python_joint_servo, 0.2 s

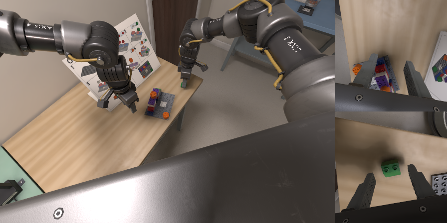R joints 88 20 -126 70 -54 11 81, 600 -255 44, 0 0 -100, -89 46 0, 56. L joints 98 6 -110 106 -70 2 129, 448 51 160, 0 1 -100, 87 50 0, 46. Torso joints 860. Camera 112 -18 677, 46 -13 -88, -27 -96 0
right.servo_j([1.540, 0.348, -2.206, 1.216, -0.947, 0.185, 1.415])
right.gripper.move(0.056)
left.servo_j([1.706, 0.103, -1.922, 1.855, -1.216, 0.041, 2.256])
left.gripper.move(0.046)
torso.move(0.860)

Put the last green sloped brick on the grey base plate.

right.servo_j([1.500, 0.333, -2.210, 1.172, -0.924, 0.179, 1.399])
